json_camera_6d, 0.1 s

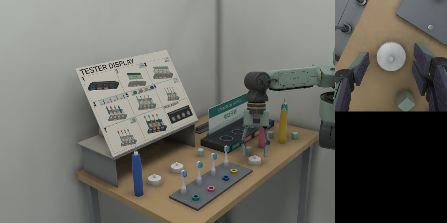R 306 140 1270, 0 99 12, -97 -3 22, 60. Base. Camera 1442, -4 -95 -31
{"arm": {"position": [0.306, 0.140, 1.270], "rotation": [-0.224, 0.112, -0.968, -0.975, -0.029, 0.222], "gripper": 0.060}, "base": [0.000, 0.000, 0.000]}

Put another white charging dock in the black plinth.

{"arm": {"position": [0.307, 0.157, 1.275], "rotation": [-0.224, 0.113, -0.968, -0.975, -0.030, 0.222], "gripper": 0.060}, "base": [0.000, 0.000, 0.000]}
